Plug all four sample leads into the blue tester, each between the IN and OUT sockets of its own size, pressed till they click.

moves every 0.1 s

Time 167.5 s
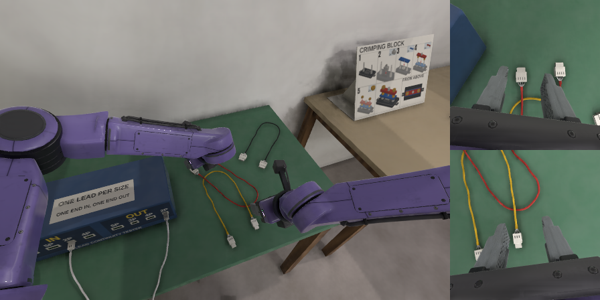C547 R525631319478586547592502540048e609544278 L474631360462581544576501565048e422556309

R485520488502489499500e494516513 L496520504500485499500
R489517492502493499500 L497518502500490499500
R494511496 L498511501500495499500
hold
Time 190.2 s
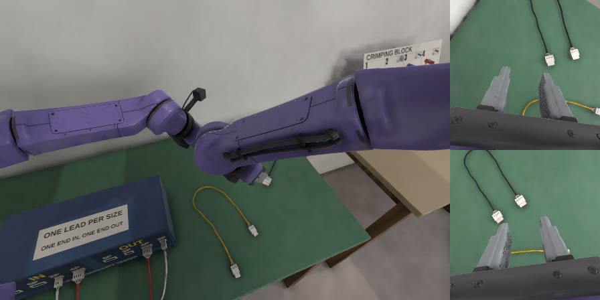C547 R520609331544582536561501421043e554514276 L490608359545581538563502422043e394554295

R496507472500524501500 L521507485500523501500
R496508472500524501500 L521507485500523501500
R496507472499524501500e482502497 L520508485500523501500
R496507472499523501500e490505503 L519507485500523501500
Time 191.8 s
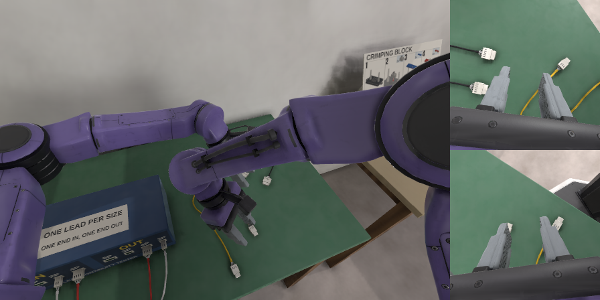C547 R512622296548585477454502411043e543521280 L517621334551584479458502409043e414563307

R492514481500524502500 L518514475500522501500
R492514482500524502500 L517514476500522501500
R492515482500524501500e505507509 L517515476500523501500
R492516483500523501500e509510513 L517516476500523501500
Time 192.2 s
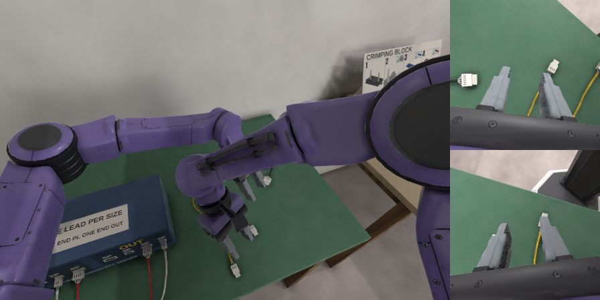C547 R509627290539585465431502428043e543522282 L523626326542584466435502424043e423565310

R492518484500523501500e510511513 L516518476500523502500
R492521485500522502500 L515522476500522502500
R492523486500521501500 L514524477500520501500
R494521489500517501500 L511522481500516501500
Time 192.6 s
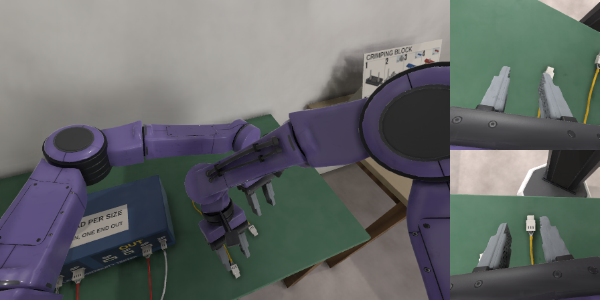C547 R506634285527586456414501449043e545526286 L528634318530585456418500443043e434568312

R496517493500512501500 L507517487500511500500
R498510497 L503510493
R499505499 L501504497500502500500
hold
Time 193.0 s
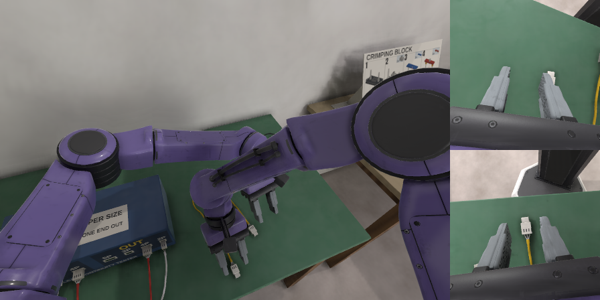C547 R506638283523586454410500456043e545528287 L529638315527585454414500450043e438570312

L500500500
hold
R500502500500500500484
R500512502500502500500
R500523503500503500500e499518512
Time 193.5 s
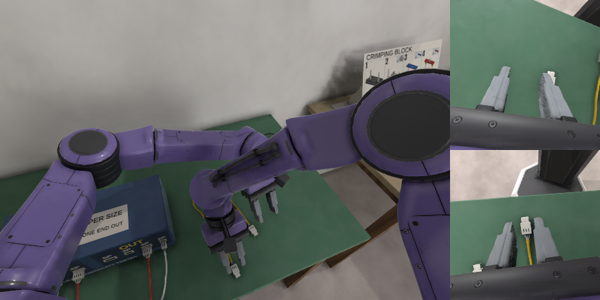C547 R506639284523586454410500456027e545529288 L529638315527585454414500449043e438570312

R500525503500503500500e502522515
R500520501e504519513
R500511500
hold
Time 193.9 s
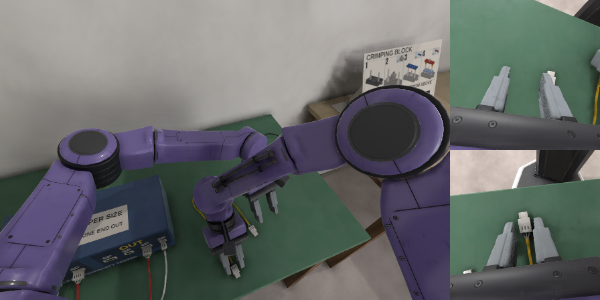C547 R506646284522586453409500458027e545535292 L529638315527585454414500449043e438570312

hold
hold
R500501500500500500473
hold
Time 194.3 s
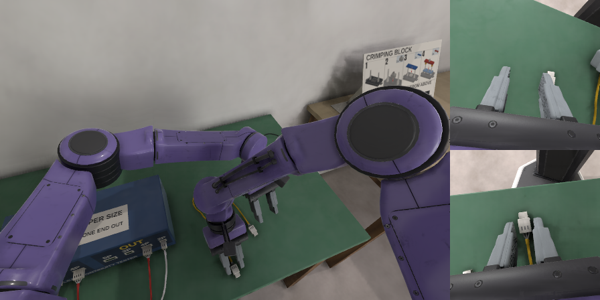C547 R506646284522586453409500458015e545535292 L529638315527585454414500449043e438570312

hold
hold
R498500498 L498500499
R486495493e496501499 L488500493
R473490487e494504501 L477501487
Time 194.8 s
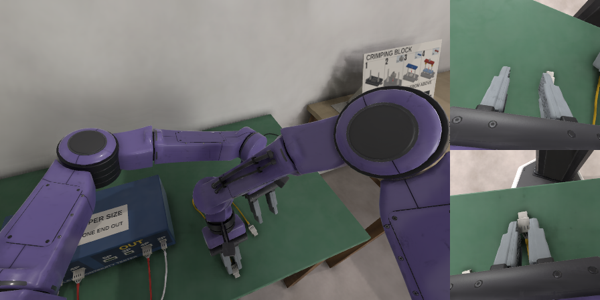C547 R504646284521586453409500458015e545535292 L528638315527585454414500449043e437570312

R467489485e491506501 L471500484
R471492486e492508502 L474500485
R482497491e495507502 L484500491
Re499504502 L493501496
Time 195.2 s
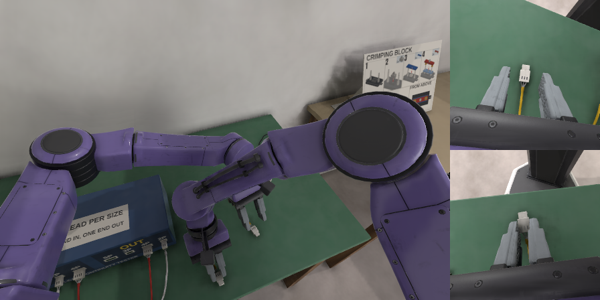C547 R495643279522586454409501458015e543538293 L520638310527585455414500449043e428569311

hold
hold
hold
hold
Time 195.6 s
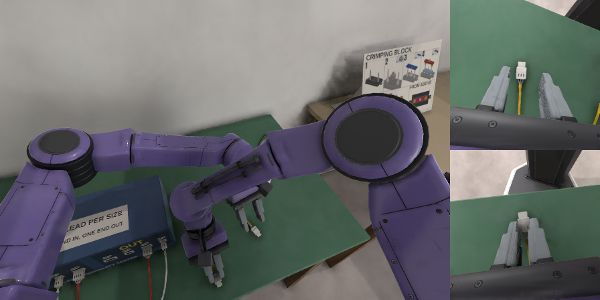C547 R494643279522586453409500458015e542538293 L519638310527585454414500449043e427569311

L500500500501500500500
hold
hold
R495500498e500503501 L502500499500497500500
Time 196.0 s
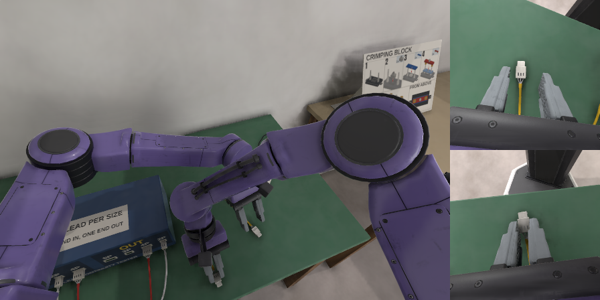C547 R494643279522586453409500458015e542538293 L519638310527585455414500449043e427569311

R489500495e499509504 L504499498500494500500
R485500493e499512505 L505499497500492500500
R487499494e499511505 L504499498500493500500
R491500496 L503500499500495500500
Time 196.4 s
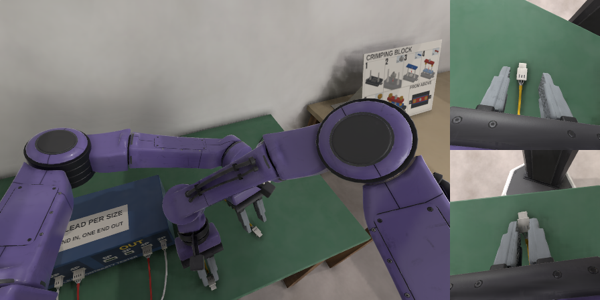C547 R490643277522586453409500458015e542542294 L521638309530585457418500443043e426569311

hold
hold
hold
R496499497e500504501 L502511499500495500484
